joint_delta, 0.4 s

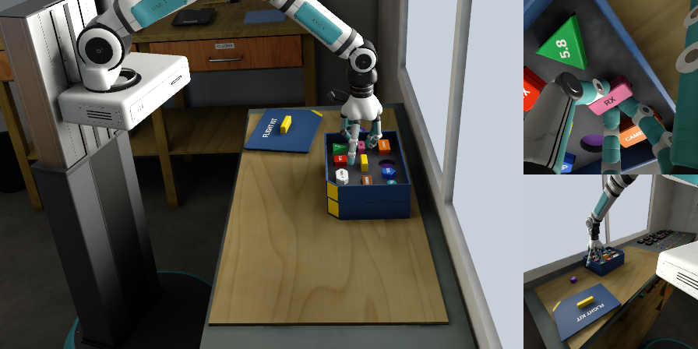R joints -21 56 77 0 47 4, 657 234 896, 0 1 -100, 96 29 0, 16, tips 0 -15 146, 100 -32 140, 9 13 147, -9 14 146, -100 -32 140. Torso joints 761. Base. Camera 1029 -1208 1708, -37 78 -52, 92 38 -8

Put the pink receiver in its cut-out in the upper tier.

R500502500500498500485t500510494i501500500m499489495r502493496l499500500
